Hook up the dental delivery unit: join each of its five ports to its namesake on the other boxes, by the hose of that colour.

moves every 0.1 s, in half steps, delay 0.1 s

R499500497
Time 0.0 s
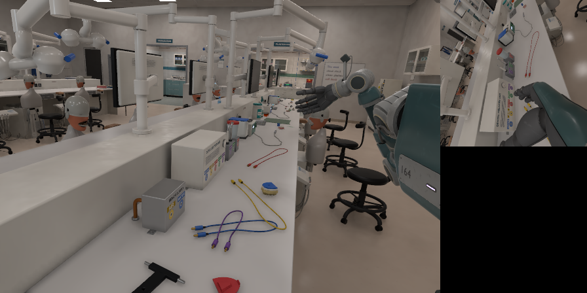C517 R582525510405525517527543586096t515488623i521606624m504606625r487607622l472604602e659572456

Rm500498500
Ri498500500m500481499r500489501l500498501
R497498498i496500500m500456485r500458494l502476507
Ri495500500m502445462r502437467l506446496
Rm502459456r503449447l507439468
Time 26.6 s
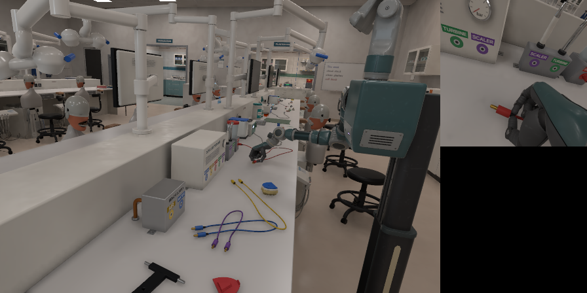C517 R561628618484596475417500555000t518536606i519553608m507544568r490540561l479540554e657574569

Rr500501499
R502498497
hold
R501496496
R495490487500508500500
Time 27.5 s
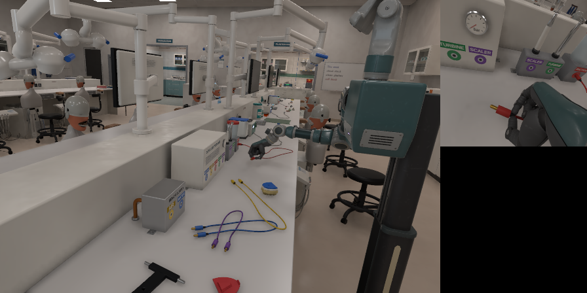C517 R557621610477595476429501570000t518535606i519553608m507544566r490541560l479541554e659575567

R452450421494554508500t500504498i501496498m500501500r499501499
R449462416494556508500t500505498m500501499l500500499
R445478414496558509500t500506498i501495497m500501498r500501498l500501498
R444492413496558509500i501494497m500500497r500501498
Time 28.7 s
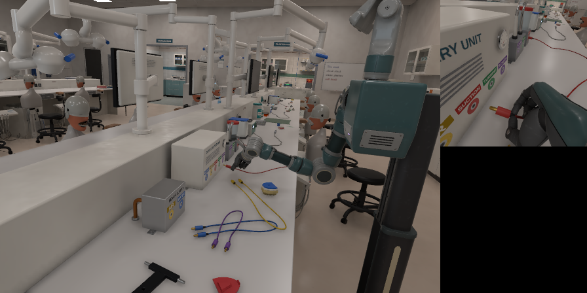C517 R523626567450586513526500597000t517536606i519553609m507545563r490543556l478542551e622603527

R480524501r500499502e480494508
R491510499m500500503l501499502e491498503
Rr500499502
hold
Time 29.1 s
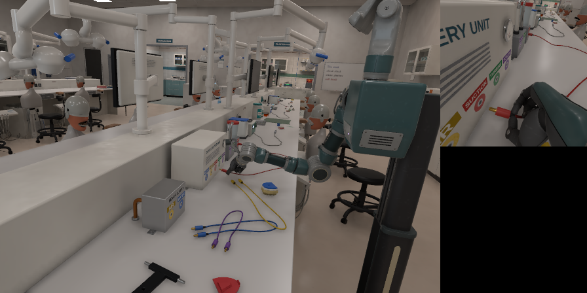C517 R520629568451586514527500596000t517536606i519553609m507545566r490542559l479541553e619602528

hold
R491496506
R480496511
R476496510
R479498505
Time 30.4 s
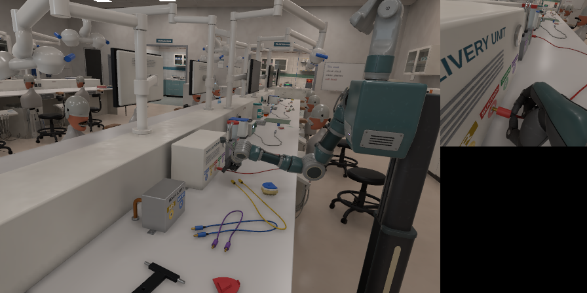C517 R514627569451586514527500596000t517537606i519554609m507545565r490542558l479541553e612600528

Rt501507497i501492496m500500498r500501498
hold
R492494497
R488494496e490492510
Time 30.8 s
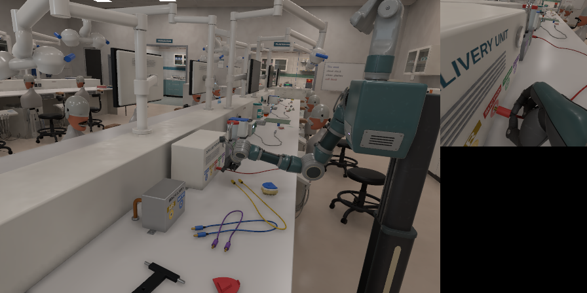C517 R513626569451586514527500596000t517537606i519554609m507545563r490543556l478542551e611600528

R481494496e486488517
R472492498e479486520
R465492498e471486517
R460490499e470486511
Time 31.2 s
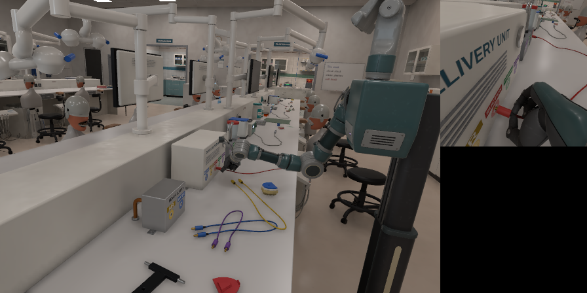C517 R512627569452586514528500596000t517537606i519554608m507545563r490543556l478542551e610598531

R457488499
hold
R467494499501498503500
R467498499
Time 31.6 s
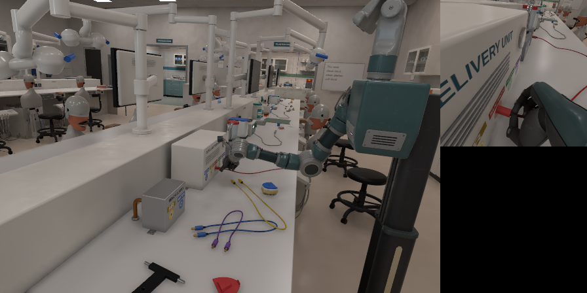C517 R511626569452586515529500596000t517538605i519555608m507545563r490543556l478542551e608598532

R468498500
R480496501
R493494500e511506495
R500496500e513508495
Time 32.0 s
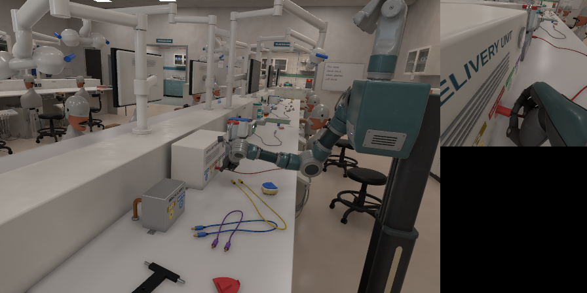C517 R511626569451586514528500596000t517538605i519555608m507545563r490543556l478542551e609598531

R503496499e511506498
R501496498
hold
hold
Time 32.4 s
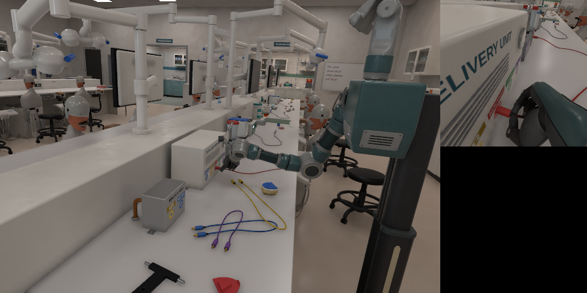C517 R511626569451586514527500596000t517538606i519554609m507545563r490543556l478542551e610599531

R502498497t501504497i501494496
Rt501499499i500502498m500499504r500500503l500500502
R507498497t501492501i499510499m499501507r500497505l501497505
R511496495t500490501i499512500m499499510r500498509l501498505
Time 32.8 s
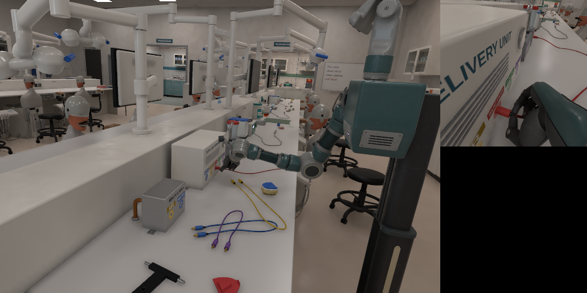C517 R512626569451586514527500596000t518535606i518557607m507544567r490542559l478541553e611599531

R513488495t500491501i499511500l500499503
R515476493i499505500m500499504r500500504l500500502
R516462484500494500500t500499500l500499502
R520454468500488500500l501499502
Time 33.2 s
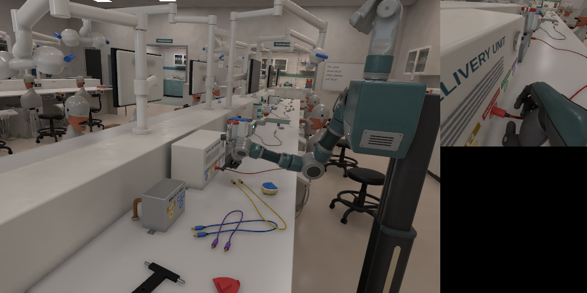C517 R515622568450586513526500597013t518527607i517567608m506543574r490540566l478539557e613600531

R521456441499476497500
R518466418499464497500l500500501e534506504
R516474402499456497500e537506506
R515482394499452497500e537504506
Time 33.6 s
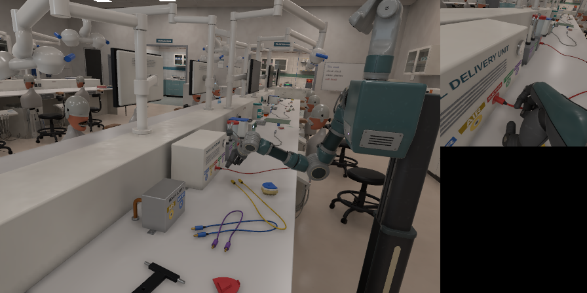C517 R519614550450587500500500600013t517527607i517567608m506543574r490540566l478538559e620601531

R517488390501450496500e534504504
R515492389501450496500e529502503
R515496389501450496500e522502503
R514498391501452496500e517502504
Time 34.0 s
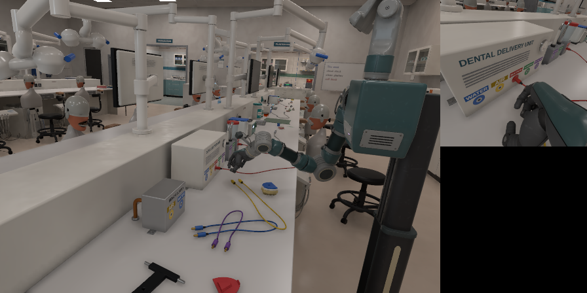C517 R521613530455588486470500595013t517527607i517567608m506543574r490540566l478538559e626602532

R514502391501452496500e514500505
R513506390501450498500e509500504
R514514391501450498500e508500503
R515522394502450497500e505500503
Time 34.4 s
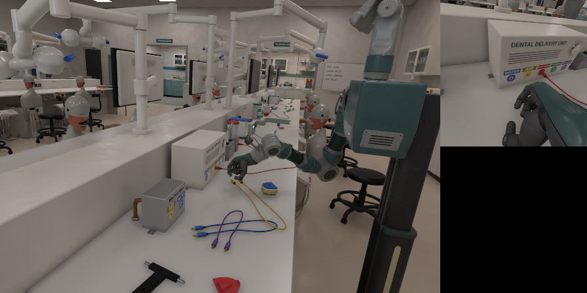C517 R524614508464589473439499579013t517527607i517567608m506543574r490540566l478538559e628602532

R513526397502454497500e499498502
R511528406501458498500
R508522428501466498500
R507514451501478498500
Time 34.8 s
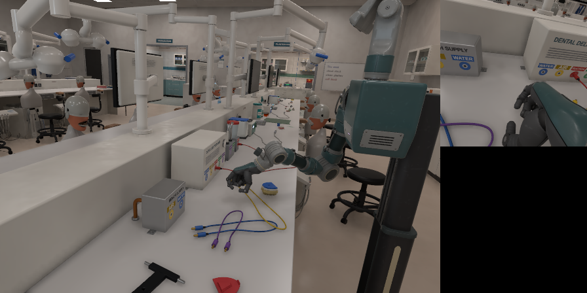C517 R527620488476591466418500557013t517527607i517567608m506543574r490540566l478538559e627602532

R504506476500490500500
hold
hold
R501498498
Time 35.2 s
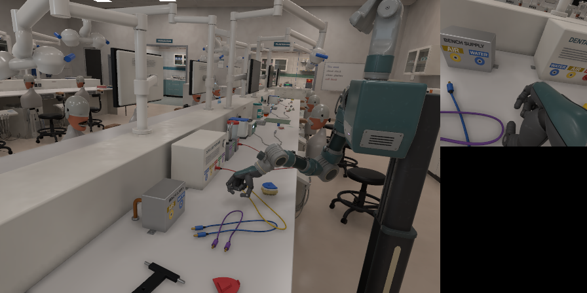C517 R527620486477591465416500554013t517527607i517567608m506543574r490540566l478538559e627602531

R499500497
R494510491504502498500
R486526481505504496500
R477544470509508494500
R471558465513512492500e456504462
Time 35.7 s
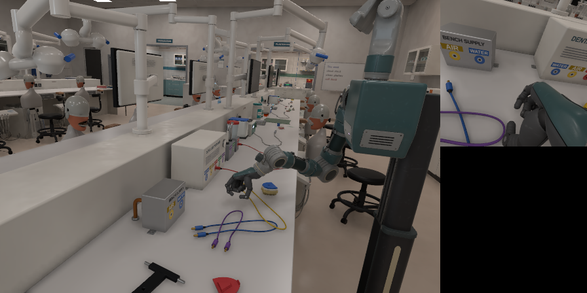C517 R524625483478592468418500557013t517527607i517567608m506543574r490540566l478538559e624603527

R474560467514510490500e449496479
R481552478512506494500e460494487
R491536489508504496500
R499520494
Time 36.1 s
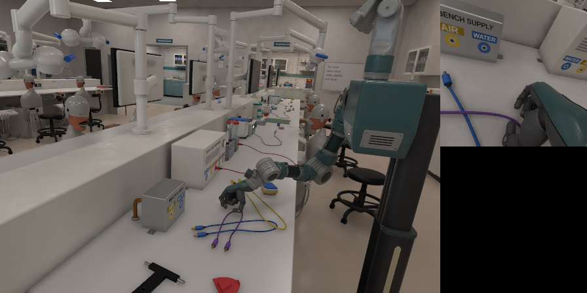C517 R520636479482595476421500561013t517527607i517567608m506543574r490540566l478538559e616603523

hold
R502504497
R501504498
hold
Rt500502500i500497500
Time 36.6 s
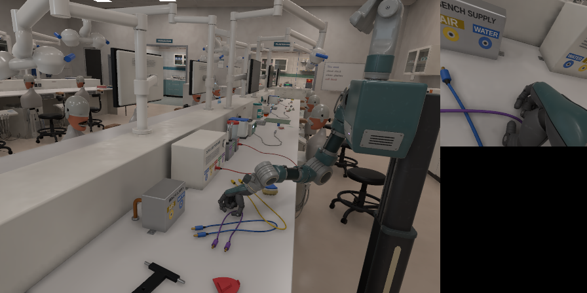C517 R520637479482596477421500561012t517527606i517567608m506543574r490540566l478538559e616603522

R501500498t500504500i501495500
R501498498
Rt500503500i501495500
R501500498t500502500i500495500
Rt500502500i500495500
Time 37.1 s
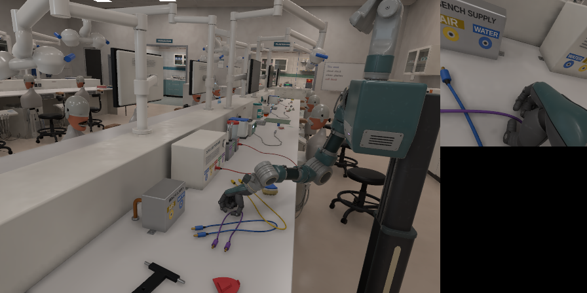C517 R520637479482596477421500561005t518532606i518561608m506543574r490540566l478538559e616603522

Rt500502500i500495500
Rt500503500i501495500
Rt500503500i501495500
Rt500503500i501495500
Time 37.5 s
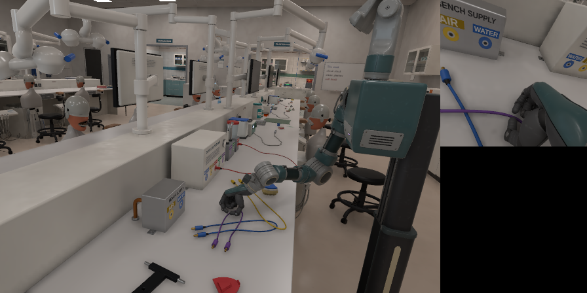C517 R520637479482596477421500561000t518535606i519555608m506543574r490540566l478538559e616603522

Rt500503500i500496500
Rt500503500
Rt500503500i501495499
R501496498t500504500
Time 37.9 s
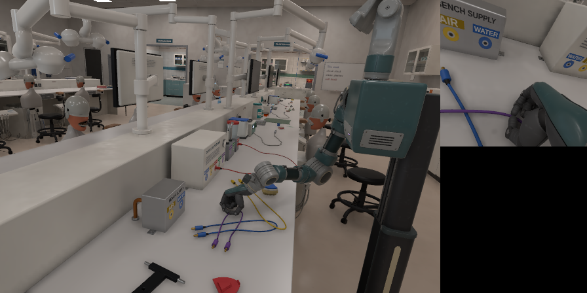C517 R520637479482596477421500561000t518537606i519552608m506543574r490540566l478538559e616603522

R501490498t500502500i500498499
R502474497t500503498i500496497
R501454496t500506496i501494495m500500497r500500497l501501498
R501434496505500503500t500504498i501495497
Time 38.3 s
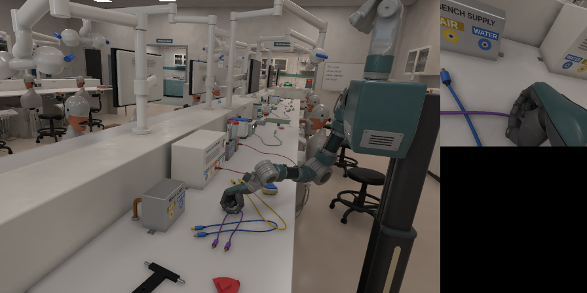C517 R520633479482596477421500562000t518537607i519551609m506543574r490540566l478539559e615603522

R502418497512500508500m500500497r500500497l501501497e474494502
R503404495518500512500m500500497r500500497e468492500
R503396495523500516500m500500497l500500498e462488496
R503392492526500515500t500505497i501495496m500500497r500501498l500501498e456486489
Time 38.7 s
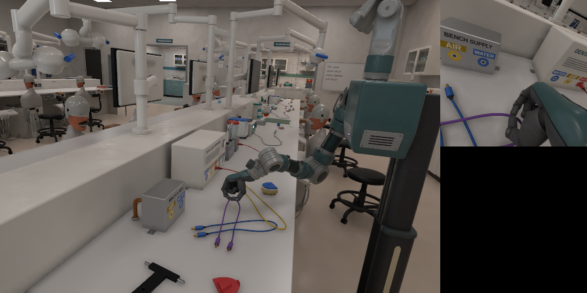C517 R520616479476596486422489561000t518537607i519551609m506543569r490540562l479540556e610601522

R503392492528502516500t500506497i501494496m500500497r500501498e450484488
R503392492526502518500m500500497r500501497l500501498e446482487
R505392493526502518500t500507496i501493495m500500497l500501498e443478488
R503392495525504517500t500508496m500501498r500501497l500501498e440472485
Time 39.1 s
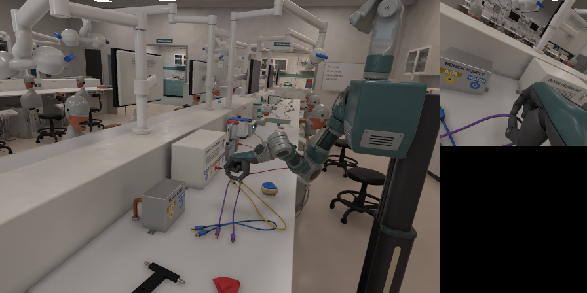C517 R520594478464593503425469558000t518537607i519551609m506544566r490541559l478541553e599597519

R503392495525504517500i502492495m500501498l500501498e438468484
R502392494523504516500i502493495
R503392492521504515500i502492495m500501499r499501499e449474465
R502398494519504515500e454472464
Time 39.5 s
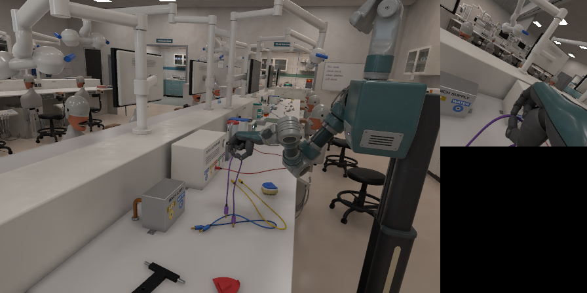C517 R520571479454587520431451553000t519537607i521551609m506545563r490542557l478542551e587591514

R503408495517504514500e462476464
R502428497515502510500t500508496e472480474
R502452497510502507500e483488479
R502476497e492494490
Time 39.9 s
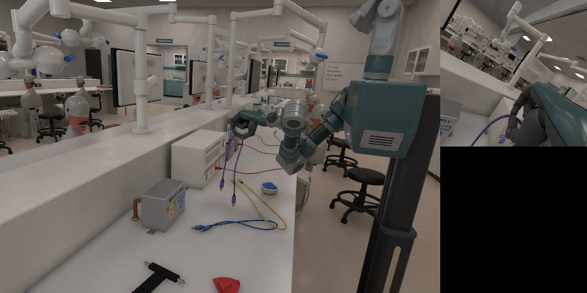C517 R520553478447580530437440549000t518537607i519551609m506545563r490543556l478542551e581587508

hold
hold
hold
hold
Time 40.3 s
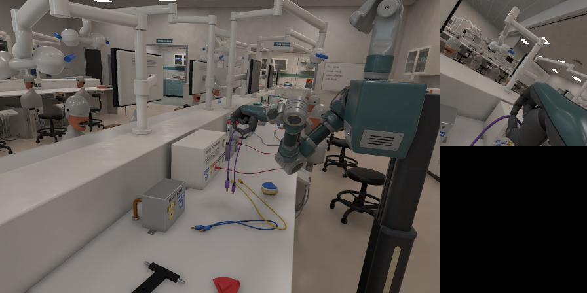C517 R520553478447579531437439549000t518537607i519551609m506545563r490543556l478542551e581587508

hold
hold
R503502499
hold
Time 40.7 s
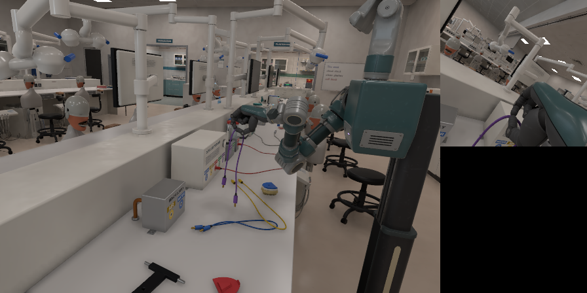C517 R520553478447579531437439549000t518537607i519551609m506545563r490543556l478542551e581587508

R502500497
R502498497
hold
hold
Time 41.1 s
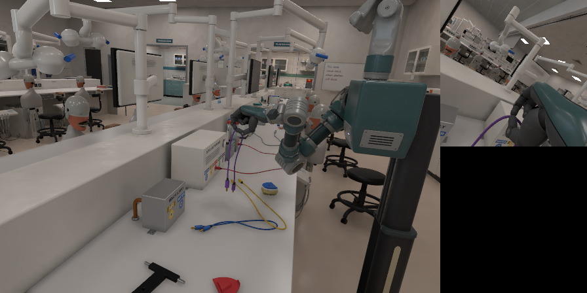C517 R520553478447579531437439549000t518537607i519551609m506545563r490543556l478542551e581587508

hold
hold
hold
hold
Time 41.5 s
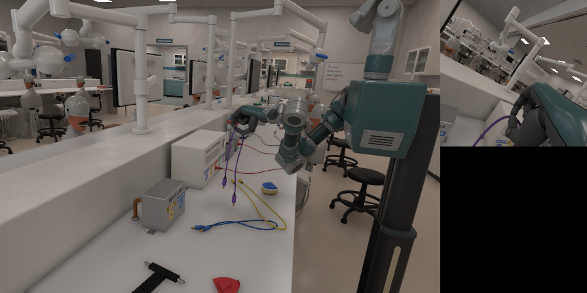C517 R520553478447579531437439549000t518537607i519551609m506545563r490543556l478542551e581587508

hold
hold
hold
hold
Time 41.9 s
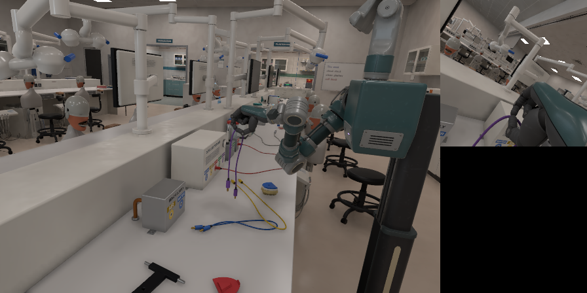C517 R520553478447579531437439549000t518537607i519551609m506545563r490543556l478542551e581587508

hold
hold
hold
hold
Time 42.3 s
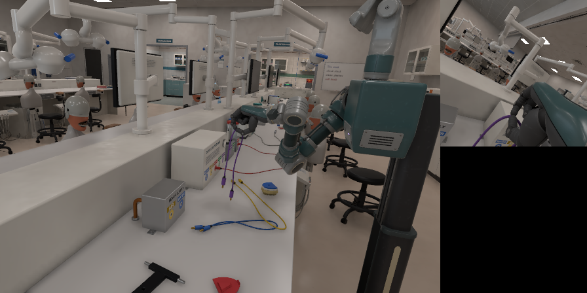C517 R520553478447579531437439549000t518537607i519551609m506545563r490543556l478542551e581587508

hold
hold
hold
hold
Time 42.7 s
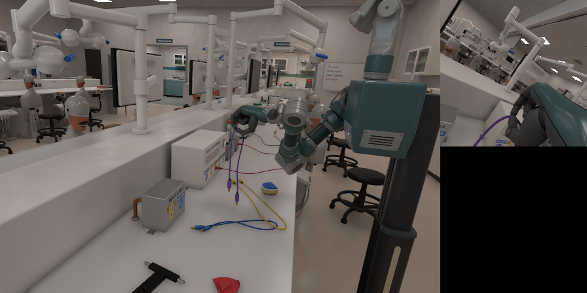C517 R520553478447579531437439549000t518537607i519551609m506545563r490543556l478542551e581587508

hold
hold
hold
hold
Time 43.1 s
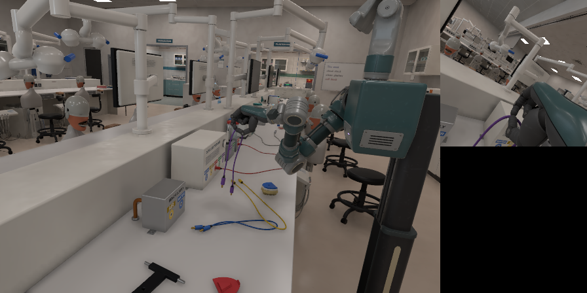C517 R520553478447579531437439549000t518537607i519551609m506545563r490543556l478542551e581587508

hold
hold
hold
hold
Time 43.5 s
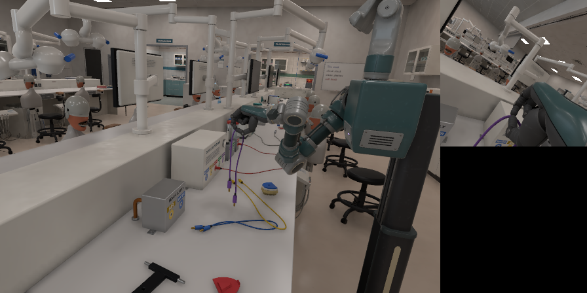C517 R520553478447579531437439549000t518537607i519551609m506545563r490543556l478542551e581587508

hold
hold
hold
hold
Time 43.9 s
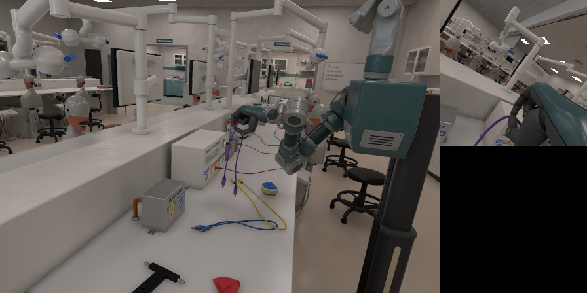C517 R520553478447579531437439549000t518537607i519551609m506545563r490543556l478542551e581587508

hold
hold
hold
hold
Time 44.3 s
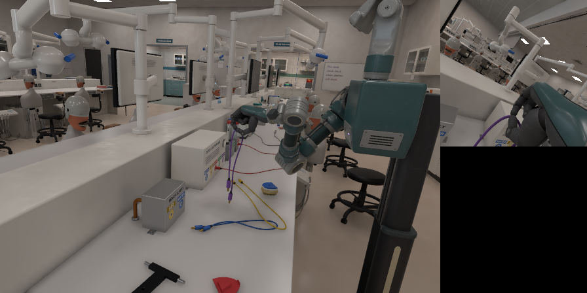C517 R520553478447579531437439549000t518537607i519551609m506545563r490543556l478542551e581587508

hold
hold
B500499496
B498495484
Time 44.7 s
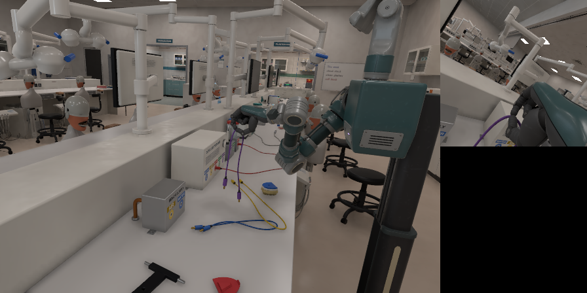C517 R520553478447579531437439549000t518537607i519551609m506545563r490543556l478542551e581587508

B495489465
B492483447
Rt500507496i501493495 B491480436
Rt500505497i501495496 B490480435
